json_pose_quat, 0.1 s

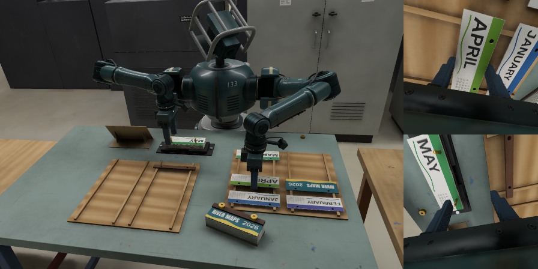R 354 -149 95, 0 1 -100, 100 1 0, 70. L 497 176 29, 0 -1 -100, 100 -1 0, 55. Base. Camera 1318 209 696, -84 -21 -51, -20 98 -7
{"right": {"position": [0.354, -0.149, 0.095], "rotation": [0.004, -0.705, -0.709, -0.004], "gripper": 0.070}, "left": {"position": [0.497, 0.176, 0.029], "rotation": [0.004, 0.710, 0.704, -0.002], "gripper": 0.055}, "base": [0.000, 0.000, 0.000]}

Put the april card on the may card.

{"right": {"position": [0.397, -0.175, 0.095], "rotation": [-0.002, -0.702, -0.712, -0.004]}, "left": {"position": [0.489, 0.166, 0.059], "gripper": 0.049}}
